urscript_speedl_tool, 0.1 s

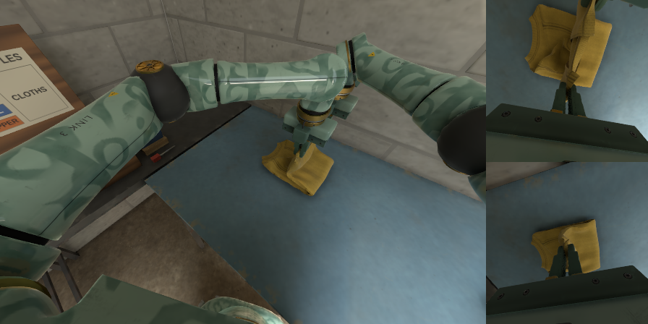R 251 347 442, 0 100 1, 76 1 -65, 6. L 162 347 341, 7 99 8, 77 0 -63, 7. Base. Camera 1300, 0 76 65, 100 0 0

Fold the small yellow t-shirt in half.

speedl(in_tool([0.005, 0.020, -0.001, 0.00, 0.00, 0.00]), a=5) # right
rq_move(237) # right
speedl(in_tool([0.004, 0.021, 0.000, 0.00, 0.00, 0.00]), a=5) # left
rq_move(237) # left
set_base([0.007, 0.010, 0.00])
